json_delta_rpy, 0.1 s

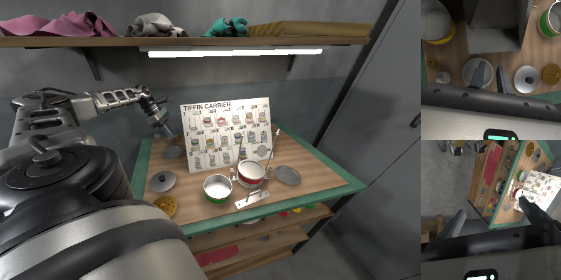R 223 -260 1268, 11 52 -85, -13 85 50, 110. L 325 591 997, 31 -38 -87, -70 -71 7, 24. Base. Head 49 35. Camera 98 66 1353, 54 61 -58, 75 -66 0

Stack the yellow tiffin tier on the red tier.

{"left": {"position": {"x": 12.2, "y": 15.7, "z": 0.2}, "rotation": {"roll": 0.2, "pitch": -0.4, "yaw": 1.8}}}
